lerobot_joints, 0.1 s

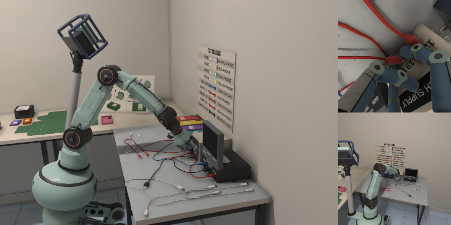R joints 25 13 105 43 27 -62, 544 -187 24, 51 1 -86, 86 5 51, 33, tips 0 28 102, 21 7 142, -20 9 142. Torso joints 74. Base. Camera 90 -1594 710, 22 93 -30, 97 -24 -2
{"j1.pos": 25.4, "j2.pos": 13.3, "j3.pos": 105.5, "j4.pos": 43.2, "j5.pos": 27.0, "j6.pos": -61.9, "grip.pos": 23, "thumb_x.pos": 0.0, "thumb_y.pos": 28.5, "thumb_z.pos": 102.5, "index_x.pos": 21.1, "index_y.pos": 6.8, "index_z.pos": 142.2, "middle_x.pos": -20.5, "middle_y.pos": 9.0, "middle_z.pos": 142.4, "t1.pos": 73.6, "forward.pos": 0.0, "left.pos": 0.0, "turn_left.pos": 0.0}

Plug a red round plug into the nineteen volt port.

{"j1.pos": 25.5, "j2.pos": 12.6, "j3.pos": 105.0, "j4.pos": 37.9, "j5.pos": 29.2, "j6.pos": -56.6, "grip.pos": 27, "thumb_x.pos": 0.0, "thumb_y.pos": 28.4, "thumb_z.pos": 102.5, "index_x.pos": 21.9, "index_y.pos": 8.3, "index_z.pos": 142.7, "middle_x.pos": -20.3, "middle_y.pos": 19.7, "middle_z.pos": 142.3, "t1.pos": 73.7, "forward.pos": 0.0, "left.pos": 0.0, "turn_left.pos": 0.0}
